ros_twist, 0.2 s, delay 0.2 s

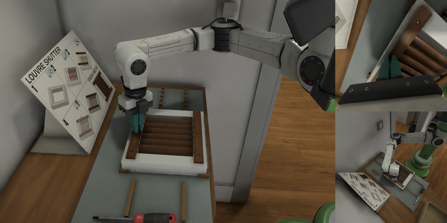R 780 -165 72, 0 0 -100, -79 -61 0, 8. Base. Camera 706 558 617, -3 -83 -56, -100 2 2

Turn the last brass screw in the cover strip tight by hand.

twist: {linear: {x: 0.000, y: 0.002, z: 0.002}, angular: {x: 0.00, y: 0.00, z: 0.00}}
gripper: {position: 0.023}
cmd_vel: {linear: {x: 0.000, y: 0.000}, angular: {z: 0.00}}
